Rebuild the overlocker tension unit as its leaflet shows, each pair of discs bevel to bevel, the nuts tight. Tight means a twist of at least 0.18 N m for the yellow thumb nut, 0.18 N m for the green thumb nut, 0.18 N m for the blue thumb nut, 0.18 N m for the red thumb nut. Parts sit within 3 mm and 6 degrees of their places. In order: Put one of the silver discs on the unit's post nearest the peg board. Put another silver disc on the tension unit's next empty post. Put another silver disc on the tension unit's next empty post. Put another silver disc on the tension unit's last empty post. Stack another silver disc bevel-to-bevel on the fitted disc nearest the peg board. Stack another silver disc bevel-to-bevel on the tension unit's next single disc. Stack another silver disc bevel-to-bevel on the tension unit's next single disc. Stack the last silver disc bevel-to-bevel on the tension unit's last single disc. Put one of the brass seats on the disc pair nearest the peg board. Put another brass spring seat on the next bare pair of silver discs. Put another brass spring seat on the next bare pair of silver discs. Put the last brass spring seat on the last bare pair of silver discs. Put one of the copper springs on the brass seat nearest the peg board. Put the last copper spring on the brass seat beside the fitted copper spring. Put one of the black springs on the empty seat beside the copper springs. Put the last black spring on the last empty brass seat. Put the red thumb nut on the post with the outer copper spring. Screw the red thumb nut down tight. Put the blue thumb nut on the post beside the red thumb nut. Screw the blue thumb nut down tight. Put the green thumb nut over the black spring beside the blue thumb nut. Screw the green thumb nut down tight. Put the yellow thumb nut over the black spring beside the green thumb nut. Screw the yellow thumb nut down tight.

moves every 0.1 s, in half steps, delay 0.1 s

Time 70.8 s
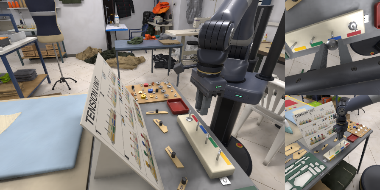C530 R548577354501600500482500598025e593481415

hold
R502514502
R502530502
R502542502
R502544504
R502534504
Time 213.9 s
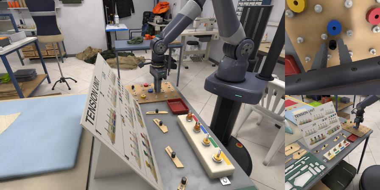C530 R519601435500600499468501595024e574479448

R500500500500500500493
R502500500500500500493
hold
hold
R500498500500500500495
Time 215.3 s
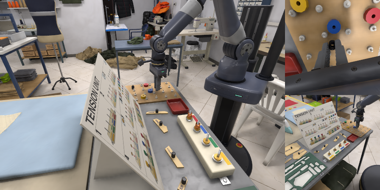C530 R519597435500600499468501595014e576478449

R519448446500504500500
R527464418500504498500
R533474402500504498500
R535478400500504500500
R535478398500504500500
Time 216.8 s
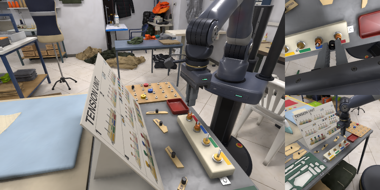C530 R543577363500600500479500598014e592479419

R527496422500504500500
R521498440
R516498454498502500500
R512498468
R508498478
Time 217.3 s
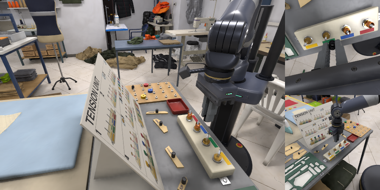C530 R550576343500600500482500598014e593486408

R506498488
R504498494
hold
hold
hold
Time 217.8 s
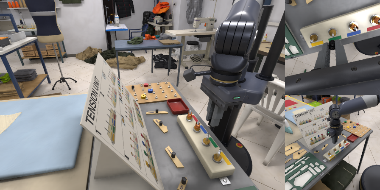C530 R551576339500600500482500598014e593488406

R500498502
R500500502
R500510502
R500522504
R500534504
R500540502
R502542502
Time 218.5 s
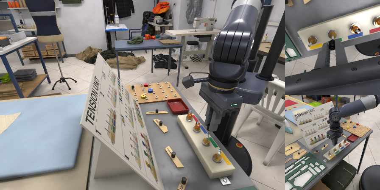C530 R551582339500600500482500598014e592489405

R502540504
R500534504
R500530502
R500520502
R500508502
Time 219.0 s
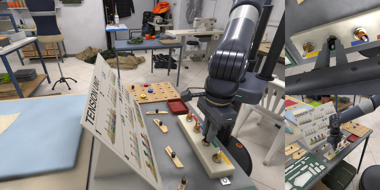C530 R551592339500600500482500598014e590493402

hold
hold
R502500504500500500510
hold
R500500502
hold
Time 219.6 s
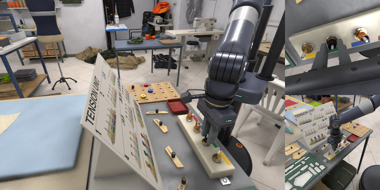C530 R551593339500600500482500598024e590493402

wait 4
R500496504
hold
hold
hold
R500482502
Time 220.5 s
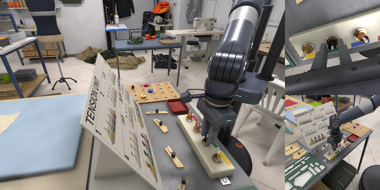C530 R551592339500600500482500598024e590493402

R500462504
R494436514500494500500
R484428528500488500500
R467448556500480500500
R453482582500476498500
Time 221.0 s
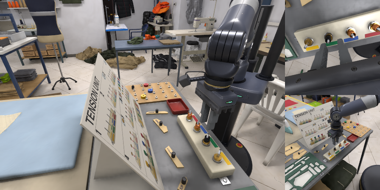C530 R548579343500600500476500597024e591488406

R445498591500474498500
R443502593500474500500
R443504595500474500500
R445506595500474500500
R445512593500474500500
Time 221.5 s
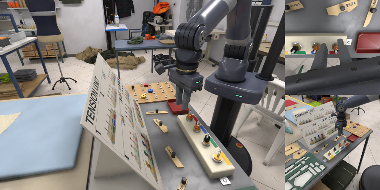C530 R533580368501600499453501588024e587482419

R445514591500474500500
R445516591500474502500
R445516593502474502500
R445516593502476500500
R447518591500476500500
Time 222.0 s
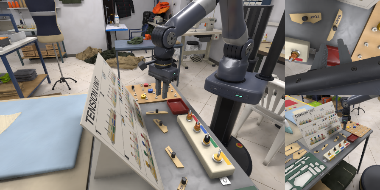C530 R518584392500600500433500574024e580481430

R445518591500474500500
R447518591500474500500
R447518591500474502500
R445518593500474502500
R445516589502474500500
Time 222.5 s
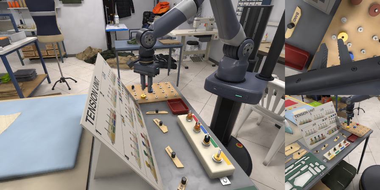C530 R503589417500600499417501556024e571484440

R447518587502476500500
R453516580500478502500
R459512570500480502500
R467508554500484500500
R476508542500488500500
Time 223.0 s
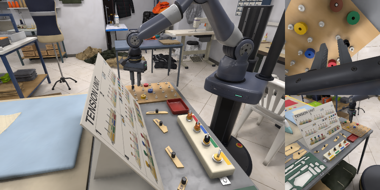C530 R490593438500600499407500537024e561490449

R484506530500492502500
R490502520502496502500
R494502514502496500500
R496500508
hold
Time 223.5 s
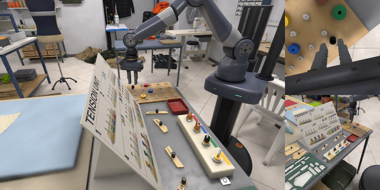C530 R486595445500600500405500531024e558493453

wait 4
R502500500
R504500498
hold
R502498500
hold
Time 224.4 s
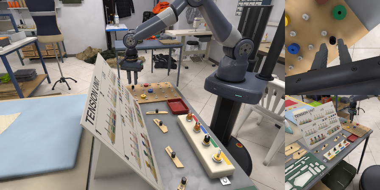C530 R486595445500600500405500531024e558493453

hold
R500508500
R500518500
R502522502
R502522502
R502518500
R502510500
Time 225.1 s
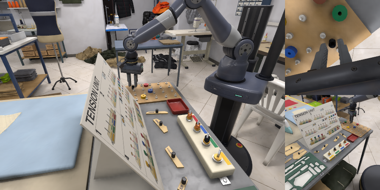C530 R486600445500600500405500531024e556495453

hold
hold
R502498500500500500493
hold
hold
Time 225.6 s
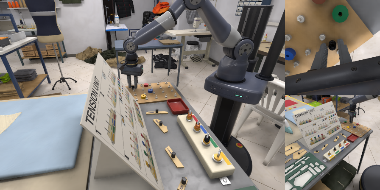C530 R486601445500600500405500531022e556496453

R502498500500500500493
hold
hold
hold
R500498502498500500494
R500498502498500500504
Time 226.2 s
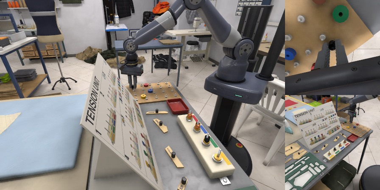C530 R486601445500600500405500531015e556496452

R502500500
hold
hold
hold
R502480500
R502462500
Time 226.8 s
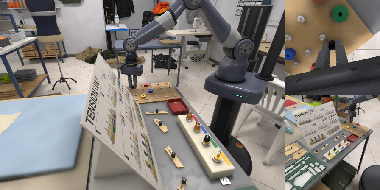C530 R486601445500600499405501531015e556496453

R506444492500506502500
R514436478502512500500
R531448448502518500500
R545470420500522500500
R553482409500522500500
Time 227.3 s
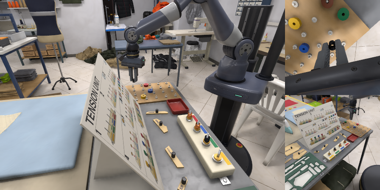C530 R490588439500600500408500539015e562488450

R555486407500522500500
R555486405498524500500
R555486405498524500500
R555486407500524498500
R553488407500524498500
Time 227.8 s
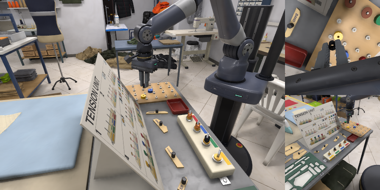C530 R504584413500600500419500558015e572483439

R553488407498522500500
R553486407498522500500
R555486405500524500500
R553486407500524500500
R555488407500524500500
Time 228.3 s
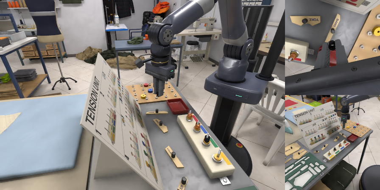C530 R518581387500600500434500575015e579481429

R555488407498524500500
R555488405498524500500
R553488407498522500500
R553490407500522500500
R553492409500524500500
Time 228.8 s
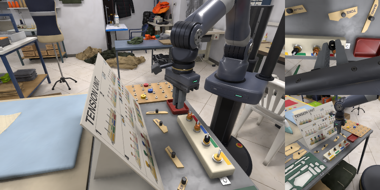C530 R533578361500600500452500588015e585484417

R553494407498524500500
R553494407498524500500
R549496417500520500500
R543496428500518500500
R533496444498514500500
